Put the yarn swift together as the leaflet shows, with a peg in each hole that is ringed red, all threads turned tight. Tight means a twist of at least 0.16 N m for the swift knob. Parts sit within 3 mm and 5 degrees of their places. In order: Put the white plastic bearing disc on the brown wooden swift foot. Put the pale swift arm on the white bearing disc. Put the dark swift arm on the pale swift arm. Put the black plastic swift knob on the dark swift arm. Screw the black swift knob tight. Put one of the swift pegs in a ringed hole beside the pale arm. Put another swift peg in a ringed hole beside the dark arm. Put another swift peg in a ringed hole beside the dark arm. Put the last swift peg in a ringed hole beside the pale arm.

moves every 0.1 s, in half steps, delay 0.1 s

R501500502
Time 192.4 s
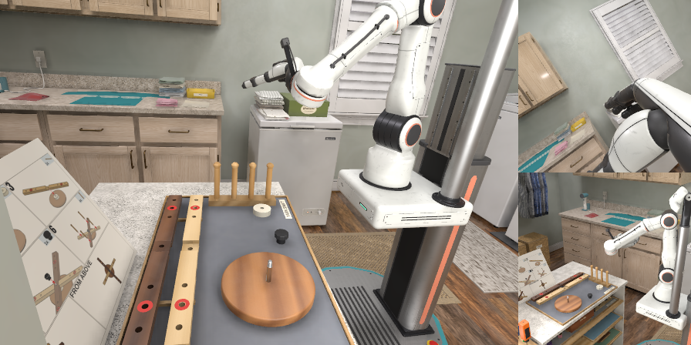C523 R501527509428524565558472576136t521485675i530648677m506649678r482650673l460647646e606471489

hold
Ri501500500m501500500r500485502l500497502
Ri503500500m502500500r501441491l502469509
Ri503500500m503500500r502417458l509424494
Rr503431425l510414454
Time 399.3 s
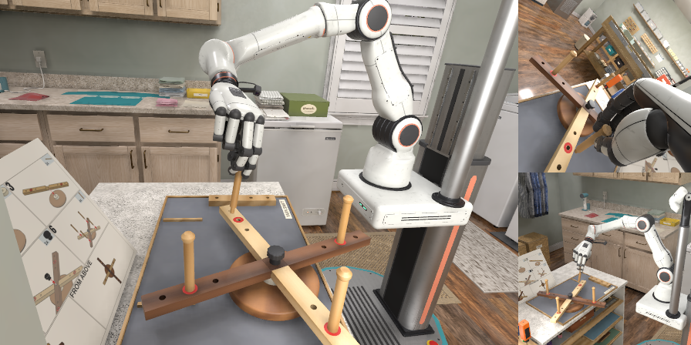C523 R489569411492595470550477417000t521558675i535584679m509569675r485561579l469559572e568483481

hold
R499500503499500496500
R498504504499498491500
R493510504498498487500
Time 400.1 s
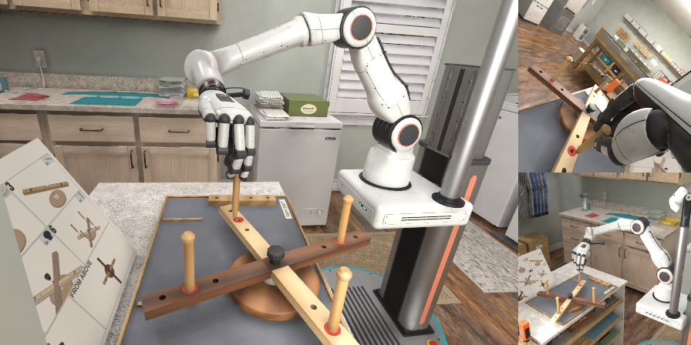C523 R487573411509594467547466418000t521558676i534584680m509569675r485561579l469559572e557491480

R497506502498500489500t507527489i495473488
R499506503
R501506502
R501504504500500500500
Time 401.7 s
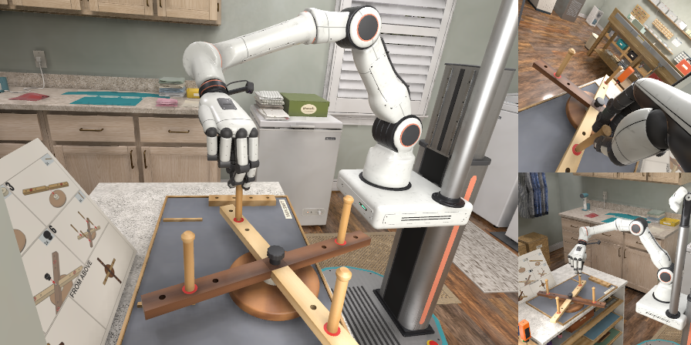C523 R489575407504599486548485414000t521557676i536583679m509569675r485561579l469559572e561489475

R501504502
R501508502
R504510502
R504508502t509527489i493473488
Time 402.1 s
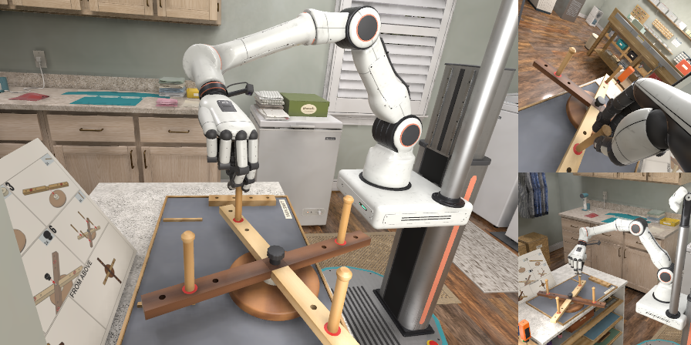C523 R489577407504599485548485414000t521557676i536583679m509569675r485561579l469559572e561489475

R501506502
hold
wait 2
R504500502
hold
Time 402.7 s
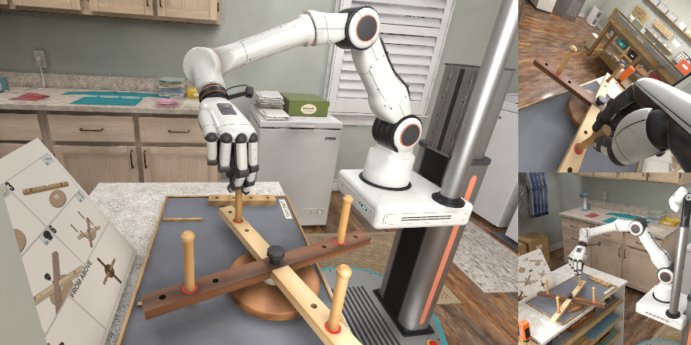C523 R489578407504599485548485414000t521557676i536583679m509569675r485561579l469559572e560490475

R501500502
hold
Rt510526490i493472488
hold
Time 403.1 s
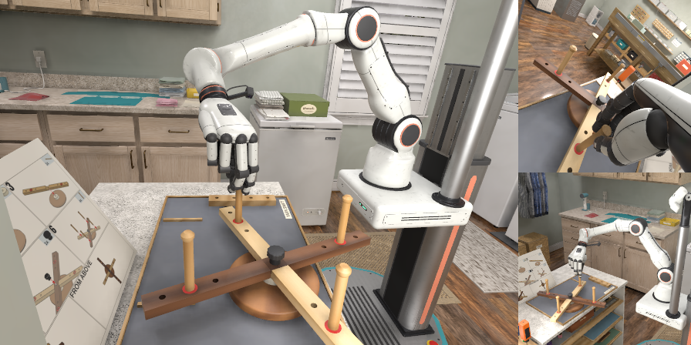C523 R489578407504599485548485414000t521557676i536582679m509568675r485561579l469559572e560490475

Rt508521492i493479491m499493496
Rt503508497i495493497m500497498
Rt500499500i498503501m500501500
Ri500502500m500502500
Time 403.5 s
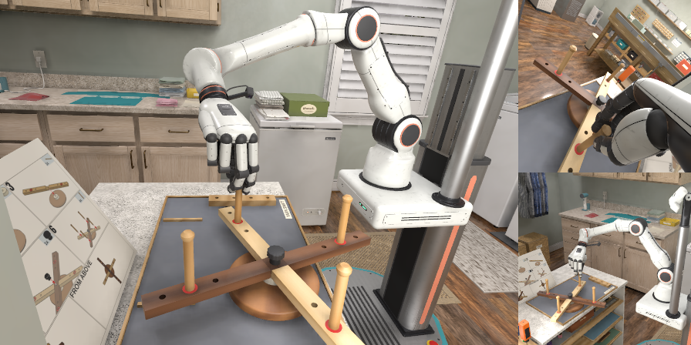C523 R489578407504599485548485414000t522557676i537582679m509568675r485561579l469559572e560490475

Rt499498500i499502500m500503501
Rt499498500i499502499m500503500
Rt499495500i499504500m501507501r500499501l500499501
Rt499488500i499508499m500516501r500498506l501498505
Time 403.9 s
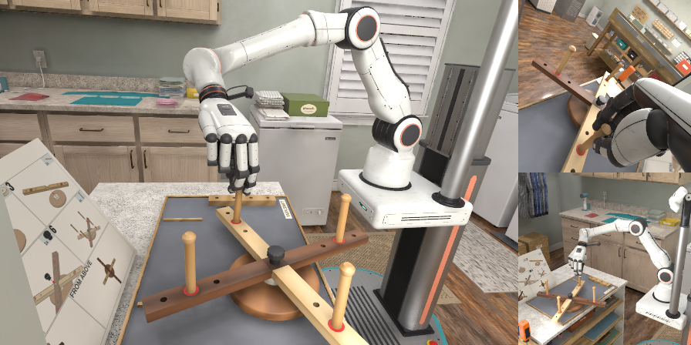C523 R489578407504599485548485414004t522554676i536586679m509571675r485561579l469559572e560490475

Rt500484500i498512499m500523502r500498505l502496506
Rt500482500i498514499m500522502r500498509l501498507
Rt500482501i499515500m500520502
Rm500513501r500499506l500500503
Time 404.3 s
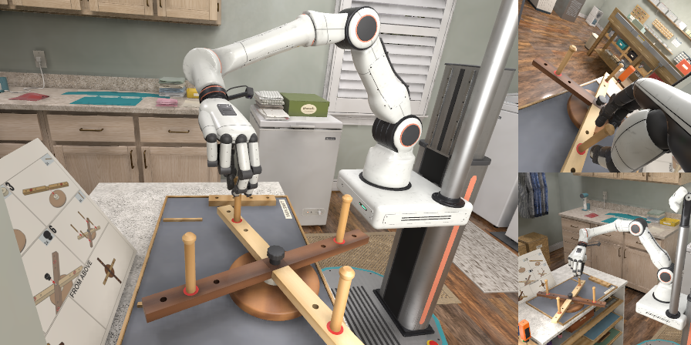C523 R489578407504599485548485414042t521536676i534601678m509597677r486558588l469556579e560490475

Rt500493500i500504500l501500502
Rr500500503l501500502
Rl501500503
Rr500500502
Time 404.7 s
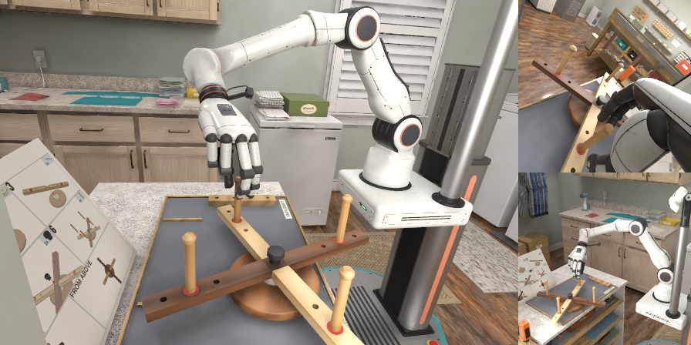C523 R489578407504599485548485414060t521526676i534608678m509607678r486557592l470556582e560490475

hold
hold
hold
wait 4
R502488503
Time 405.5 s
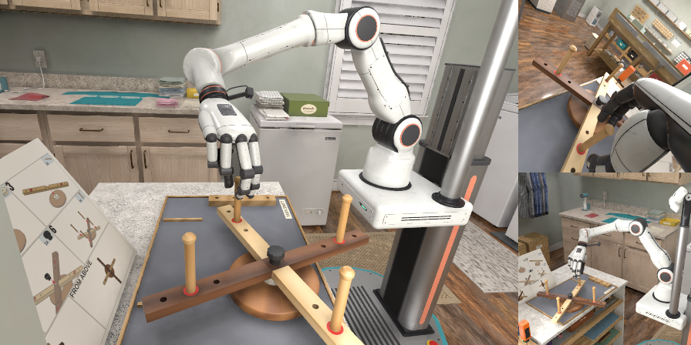C523 R489578407504599485548485414060t521526676i534608678m509607678r486557594l470556584e560490475

R504476502
R504460502
R504448502
R507438507
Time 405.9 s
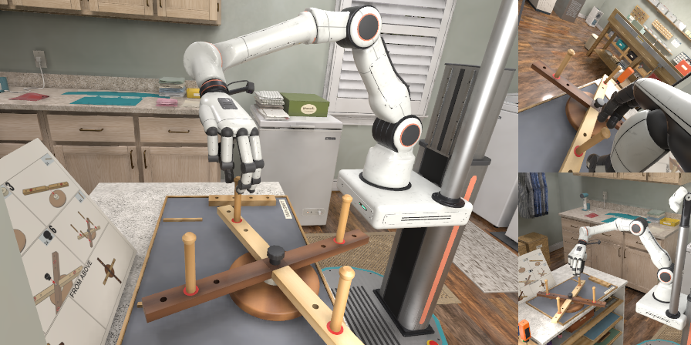C523 R489572407504599485548485414060t521526676i534608678m509607678r486557594l470556584e562488475

R516434513
R536440526
R555450540
R564460547
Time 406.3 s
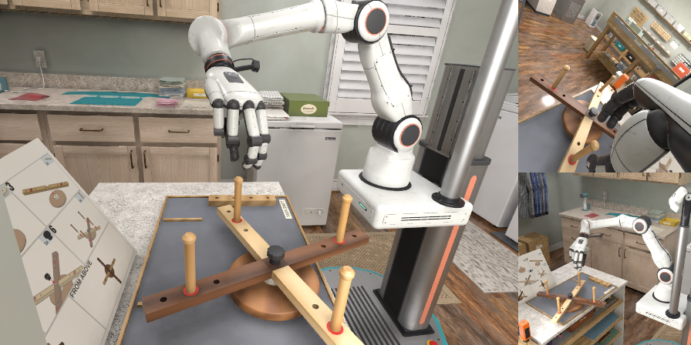C523 R495559411504599485548485414060t521526676i534608678m509607678r486557594l470556584e571482479

R565468548
R556476542
R546480534
R535486525
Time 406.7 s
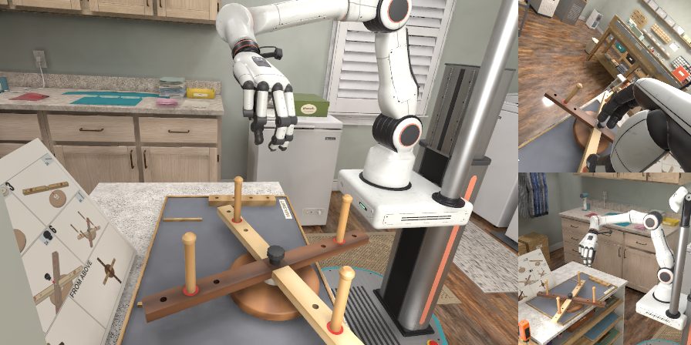C523 R508552420503599484548485414060t521526676i534608678m509607678r486557594l470556584e585476485

R523490516
R511496510
hold
hold
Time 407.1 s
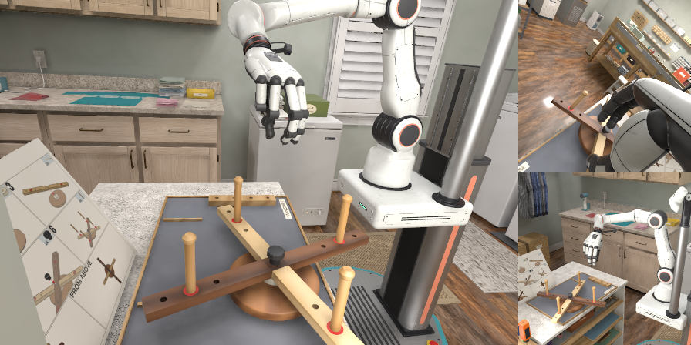C523 R512551423503599485548485414060t521526676i534608678m509607678r486557594l470556584e588475486

hold
hold
hold
hold
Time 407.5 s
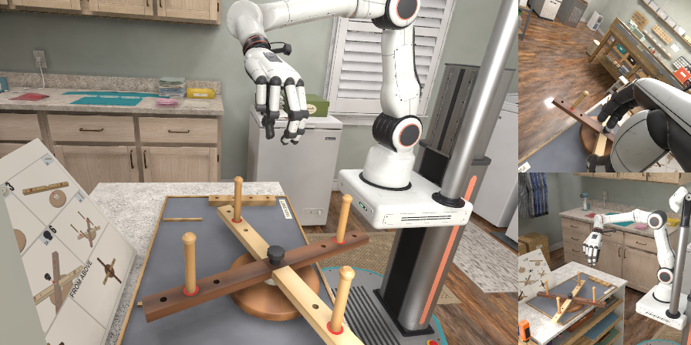C523 R512551423504599485548485414060t521526676i534608678m509607678r486557594l470556584e587475486

hold
hold
hold
hold
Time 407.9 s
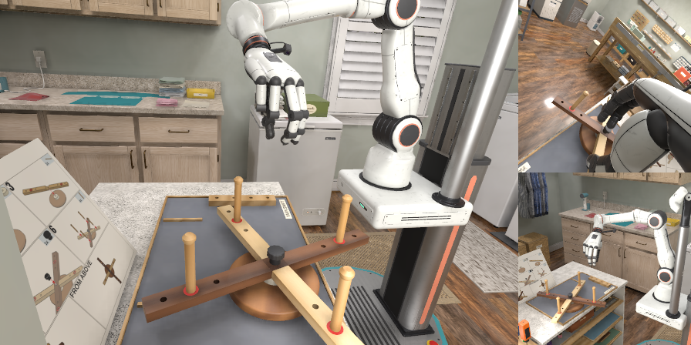C523 R512551423504599485548485414060t521526676i534608678m509607678r486557594l470556584e587475486

hold
hold
hold
hold
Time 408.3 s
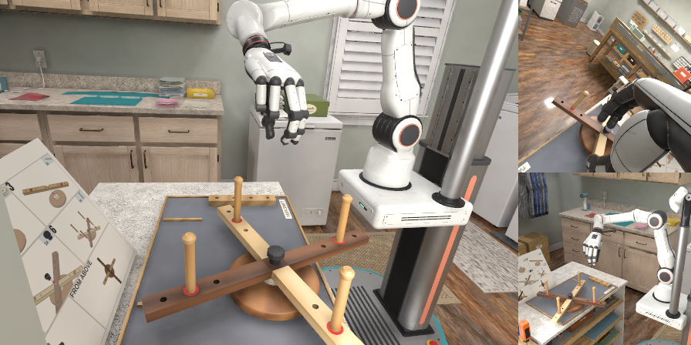C523 R512551423504599485548485414060t521526676i534608678m509607678r486557594l470556584e587475486

done
